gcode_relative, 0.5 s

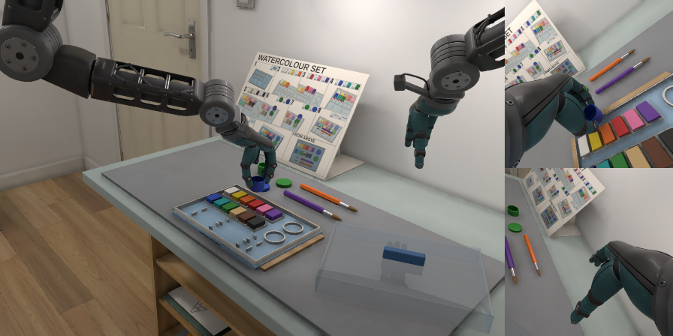R 286 -309 179, -1 0 -100, 99 14 -1, 96, tips 15 -12 123, 21 106 124, 4 106 125, -13 107 122. L 267 17 67, 0 1 -100, -88 48 1, 29, tips 15 -25 124, 24 -69 125, 6 -68 125, -10 -43 56. Base. Camera -618 -257 507, 87 28 -41, 32 -95 3

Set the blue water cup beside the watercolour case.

T2 G91 G1 X-74.9 Y-83.4 Z-0.8 A0.0 B0.0 C0.0 S14.0
